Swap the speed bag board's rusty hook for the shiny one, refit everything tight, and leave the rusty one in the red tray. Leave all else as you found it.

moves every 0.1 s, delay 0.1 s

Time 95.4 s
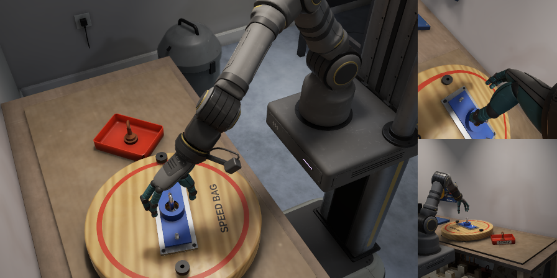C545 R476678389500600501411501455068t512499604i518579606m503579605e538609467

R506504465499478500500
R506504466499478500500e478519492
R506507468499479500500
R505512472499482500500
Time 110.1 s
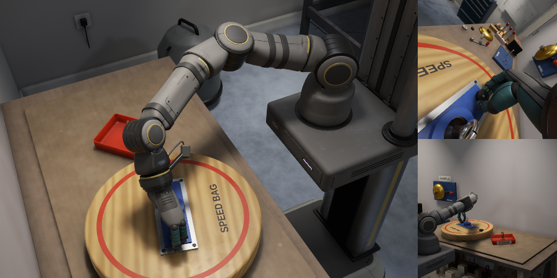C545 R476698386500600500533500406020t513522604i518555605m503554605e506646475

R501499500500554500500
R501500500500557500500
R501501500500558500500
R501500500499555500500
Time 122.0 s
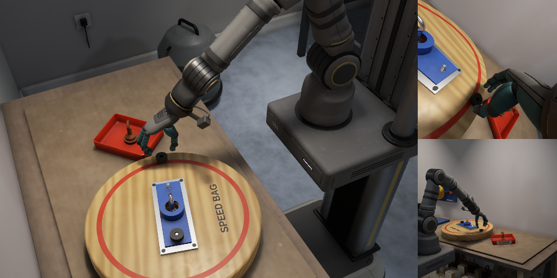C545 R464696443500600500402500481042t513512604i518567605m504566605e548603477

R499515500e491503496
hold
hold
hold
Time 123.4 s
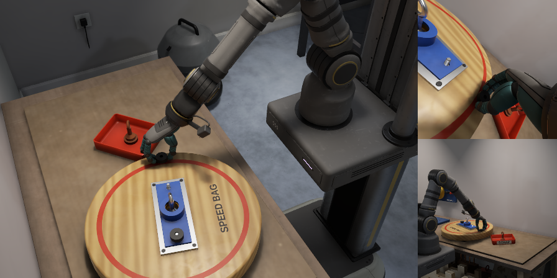C545 R464701442500600500402500481026t513519604i518558605m504557605e544604475

Ri500496500m500501499
Ri500496500
Rt500505499i499500500m500497499
Rt501510498i499499499m500496499
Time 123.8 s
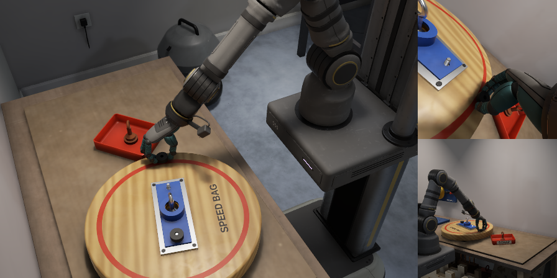C545 R464701442500600500402500481025t513518605i518554605m503557605e544604475

Rt501511498i500498499
R500498501t500507499
R500489501500497500500t500505499
R500479498500495500500
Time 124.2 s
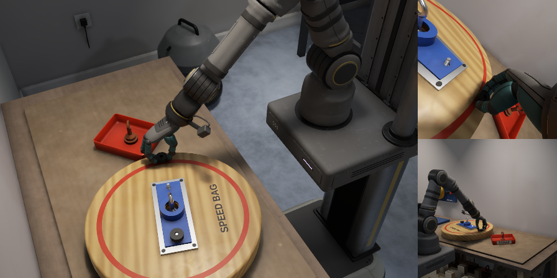C545 R464701442500600500402500481022t513521604i518556605m503556605e544604475

R503472486500491500500
R506472472500488500500
R509480457500486500500
R511490449500487500500
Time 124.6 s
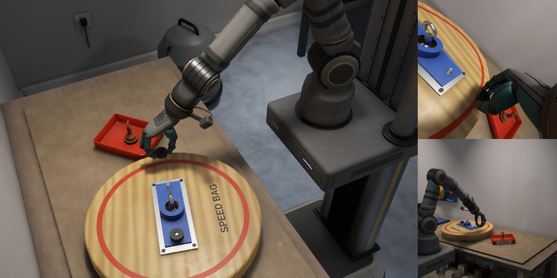C545 R465693438500600500404500472023t513520604i518555605m503555605e547602479

R511498452500489500500
R509503460500491500500
R505508475
R502511487499497500500
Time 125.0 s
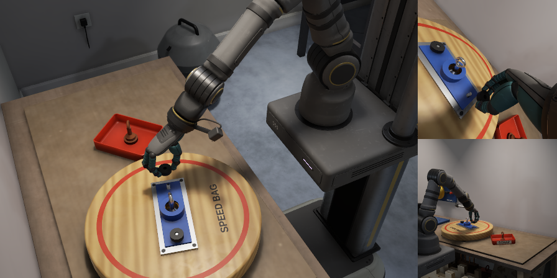C545 R469691422500600501409500459023t513520604i518555605m503555605e545603476

R501509496
hold
hold
hold
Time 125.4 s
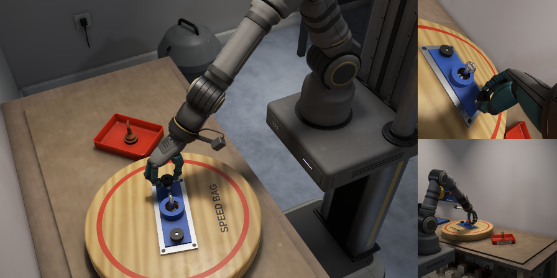C545 R470694418500600500410500456023t513520604i518555605m503555605e543604474

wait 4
R499501501500500499500
R499502501
R499503501
R500504500
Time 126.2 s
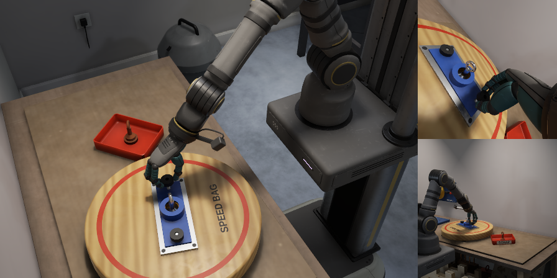C545 R470694419500600500410500456023t513520604i518555605m503555605e543605474

R500505500
hold
hold
hold
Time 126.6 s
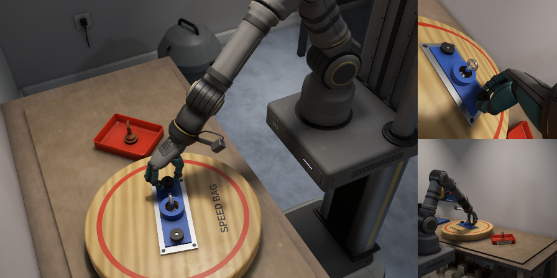C545 R470696418500600500410500456023t513520604i518555605m503555605e542605473

hold
R500502501
R500504501
R499504501
R499504500500502500500
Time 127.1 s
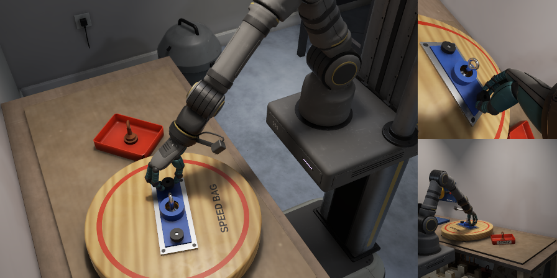C545 R470697419500600500410500456023t513520604i518555605m503555605e542605473

R499502500500510500500
R500501500501519500500
R500501500501527500500
R499500501500532500500t500507499m500497499
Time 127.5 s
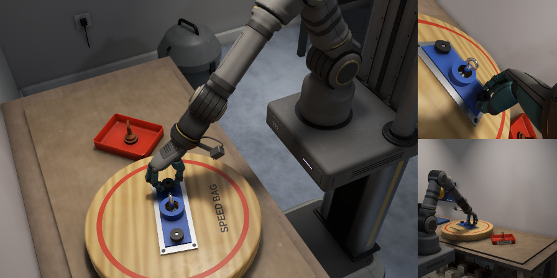C545 R470698418501600500405501470022t513520604i518555605m503555605e543605470

R499500501500534501500i499496499
R500500501500532501500t501508499m500496499
R500500500500523501500
hold
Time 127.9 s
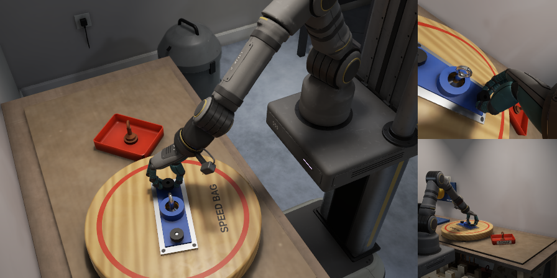C545 R470698419500600500400500508022t512521604i518555605m503555605e545607463

hold
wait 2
R499500501t500503499i500498499m500498499
R497500501t500499500i500499500m500499500
R496500502500500499500i500501500m500501500
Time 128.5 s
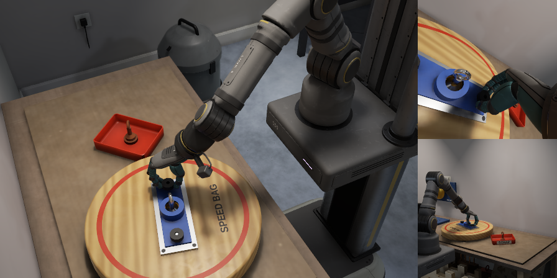C545 R470698419500600500401500514023t512520604i517556605m503555605e545607462

R494499502t500499500i500502500m500502500
R493499503t500499500i500503500m500503500
R492499501t500499500i500504500m500504500
R489499495500498500500t500495499i500509500m500509500
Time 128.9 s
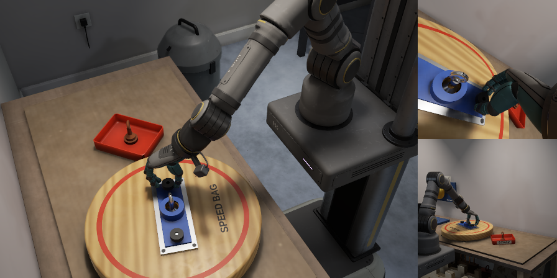C545 R468697419501600500401501514031t513514605i517558605m503558605e544608462

R486499489500497500500
R480500489500496501500
R478500495500495501500
R479500505500495500500t501504500
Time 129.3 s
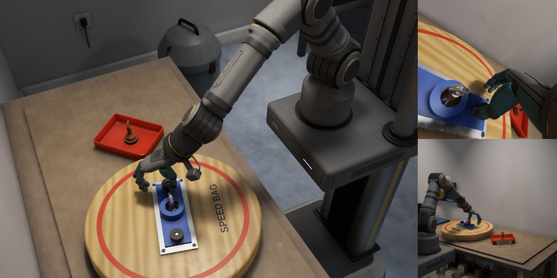C545 R462697415500600500400500510046t513507604i518566605m503566605e540610460

R483500514500495500500t500505500
R492500521500495500500t498505500
R502500523500495500500t494504500
R513500517500495500500
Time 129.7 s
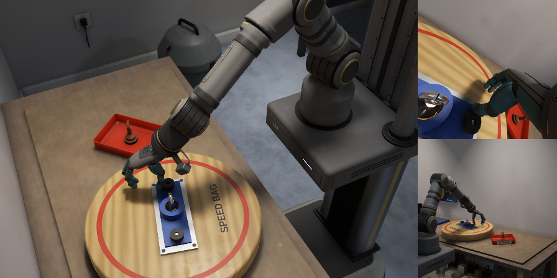C545 R458697420500600500400500505039t516514604i518566605m503566605e538611461

R520500509500495500500t495498501
R522500498500495500500t497496501
R519500488500495500500t499495501
R511500480500495500500t501495500
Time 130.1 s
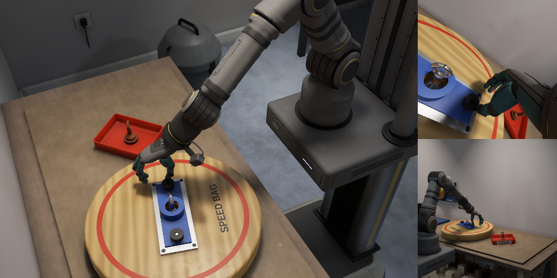C545 R465697423500600500400500499038t508515604i518566605m503566605e542607465

R502500476500496500500t504496500e493505495
R490500478499496500500t507499500
R482501485499496500500t507502501
R478500496499495500500t505505500
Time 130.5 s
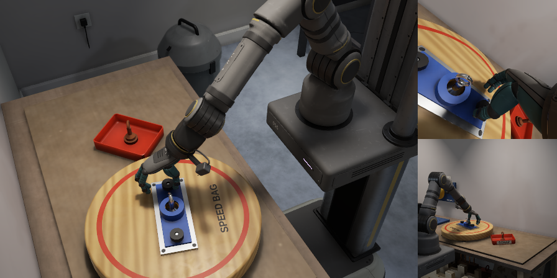C545 R464698414500600500400500493047t513506604i518566605m503566605e540609463

R478500506500495500500t503506500
R485500516500495500500t500506500
R493500521500495500500t498505500
R505500521500495500500t496503500
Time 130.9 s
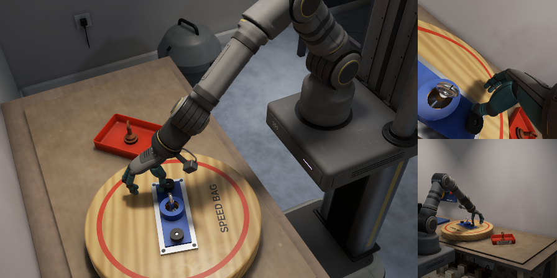C545 R459698417500600500401500487040t518513605i518566605m503566605e537610464

R514500517500495500500t495499500
R521501507500496500500t495496500
R523501497500495500500t497493500
R518500486500495500500t499492500
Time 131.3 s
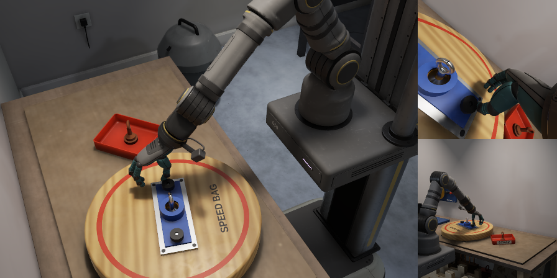C545 R463698422500600500402500482036t510518604i518566605m503566605e540607468

R511500479500495500500t503492501
R501500476500495500500t506495501
R491501479500496500500t508500501
R482500487500496500500t507504500
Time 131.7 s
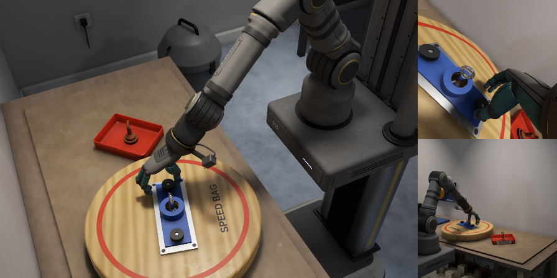C545 R466698415500600501403500476048t510505604i518566605m503566605e541607467

R478501497500496500500t504506500
R480500508500495500500t502507500
R486500516499495500500t499507500
R496500521499495500500
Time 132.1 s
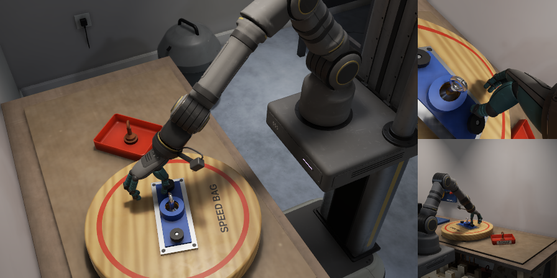C545 R460698414500600501404500471042t518511605i518566605m503566605e536610466

R506500522500495500500t495502500
R516500516500495500500t495498500
R522501507500495500500t496495500
R523501494500495500500t498494500
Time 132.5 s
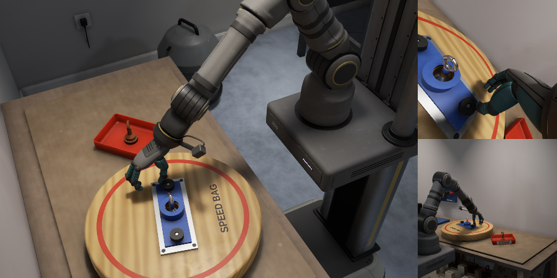C545 R462698420500600500406500465036t512518604i518566605m503566605e537608471

R519500485500495500500t500493501
R510500477500495499500t504494501
R501500475500496499500t507498501
R498500480t507502500
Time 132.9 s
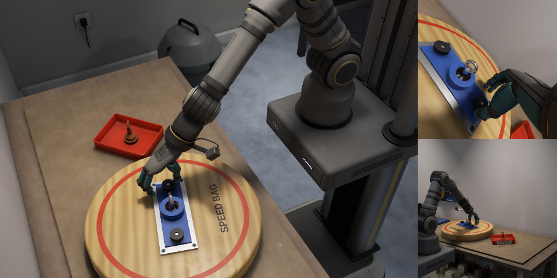C545 R467698416500600501409500460047t509507604i518566605m503566605e540607470

R501500488t505504500
R506500501t502504500
R509500511t499503500
R508499520
